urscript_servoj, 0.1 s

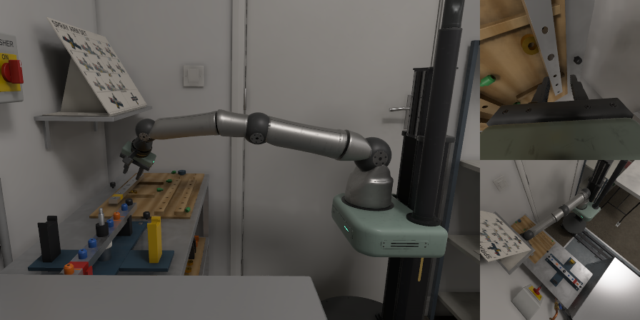R joints -6 73 -35 30 5 54 97, 862 -139 69, 41 -47 -78, 88 -1 47, 39. Torso joints 348. Base. Camera 478 1070 403, -1 -97 -23, -100 1 1
servoj([-0.0970, 1.2677, -0.6046, 0.5256, 0.0872, 0.9339, 1.7002])
rq_move(164)
set_torso([0.348])
set_base([0.000, 0.000, 0.0000])

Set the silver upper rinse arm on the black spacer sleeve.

servoj([-0.0962, 1.2702, -0.6057, 0.5213, 0.0866, 0.9364, 1.7014])
